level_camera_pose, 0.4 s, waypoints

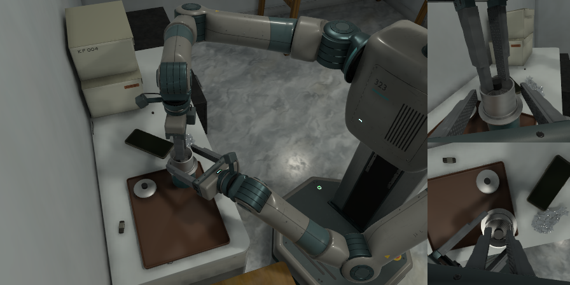R -88 765 638, -1 100 0, 5 0 100, 29. L -84 800 636, -71 27 65, 68 0 74, 88. Camera 913, 0 75 66, 100 -1 0
R478691409499600500505500600029 L479700409429527565568500574088

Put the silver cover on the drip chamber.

R475685408493600494491505599032 L493693398436549559567500574088
